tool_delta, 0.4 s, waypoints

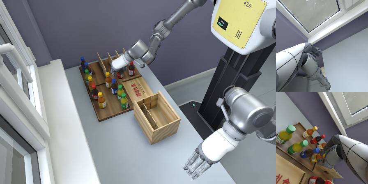R -118 804 827, -15 94 29, -92 -3 -39, 4, tips 16 36 134, 17 66 135, 7 47 80, -11 43 71. L 216 632 245, 0 100 0, 81 0 58, 104, tips 9 10 133, 25 -112 135, 7 -113 135, -11 -113 131. Base. Camera 964, 0 76 65, 100 0 0

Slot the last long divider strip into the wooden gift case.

R353541565508492500501t500500500i500500500m500500499r500501499 L501500500 B500500500
